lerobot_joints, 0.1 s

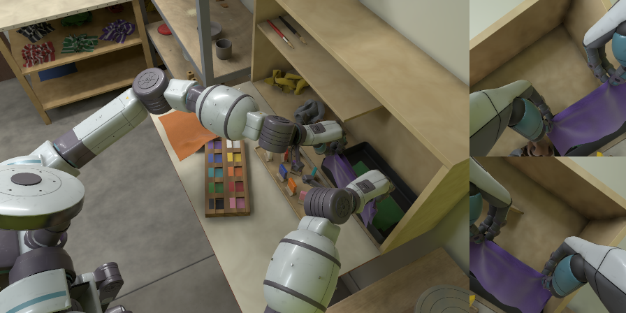R joints 142 50 -88 88 -123 54 -134, 986 -283 212, 44 1 -90, 90 4 44, 0, tips 24 52 151, 31 71 154, 7 68 153. L joints 143 15 -89 78 46 -69 69, 985 -97 209, 44 -1 -90, -90 3 -44, 0, tips 22 -52 151, 30 -71 155, 6 -66 152. Torso joints 253. Base. Camera 418 -595 1088, 26 55 -80, 90 -43 0
{"right_j1.pos": 142.4, "right_j2.pos": 49.6, "right_j3.pos": -88.0, "right_j4.pos": 87.5, "right_j5.pos": -122.7, "right_j6.pos": 54.3, "right_j7.pos": -134.0, "right_grip.pos": 0, "right_thumb_x.pos": 23.8, "right_thumb_y.pos": 52.4, "right_thumb_z.pos": 151.0, "right_index_x.pos": 31.0, "right_index_y.pos": 70.6, "right_index_z.pos": 154.4, "right_middle_x.pos": 6.6, "right_middle_y.pos": 68.4, "right_middle_z.pos": 152.8, "left_j1.pos": 143.1, "left_j2.pos": 15.4, "left_j3.pos": -89.2, "left_j4.pos": 77.8, "left_j5.pos": 46.5, "left_j6.pos": -69.3, "left_j7.pos": 68.8, "left_grip.pos": 0, "left_thumb_x.pos": 21.6, "left_thumb_y.pos": -52.5, "left_thumb_z.pos": 151.0, "left_index_x.pos": 29.7, "left_index_y.pos": -71.1, "left_index_z.pos": 154.6, "left_middle_x.pos": 5.9, "left_middle_y.pos": -65.8, "left_middle_z.pos": 152.1, "t1.pos": 252.9, "forward.pos": 0.0, "left.pos": 0.0, "turn_left.pos": 0.0}

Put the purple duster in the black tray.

{"right_j1.pos": 140.3, "right_j2.pos": 48.0, "right_j3.pos": -87.7, "right_j4.pos": 83.1, "right_j5.pos": -125.8, "right_j6.pos": 48.9, "right_j7.pos": -133.8, "right_grip.pos": 0, "right_thumb_x.pos": 24.5, "right_thumb_y.pos": 72.8, "right_thumb_z.pos": 142.3, "right_index_x.pos": 29.3, "right_index_y.pos": 53.8, "right_index_z.pos": 147.9, "right_middle_x.pos": 6.8, "right_middle_y.pos": 62.8, "right_middle_z.pos": 150.0, "left_j1.pos": 141.5, "left_j2.pos": 13.3, "left_j3.pos": -89.7, "left_j4.pos": 73.0, "left_j5.pos": 41.8, "left_j6.pos": -65.1, "left_j7.pos": 69.2, "left_grip.pos": 0, "left_thumb_x.pos": 24.6, "left_thumb_y.pos": -72.8, "left_thumb_z.pos": 142.3, "left_index_x.pos": 29.0, "left_index_y.pos": -51.9, "left_index_z.pos": 146.6, "left_middle_x.pos": 6.3, "left_middle_y.pos": -62.4, "left_middle_z.pos": 150.5, "t1.pos": 253.9, "forward.pos": 0.0, "left.pos": 0.0, "turn_left.pos": 0.0}
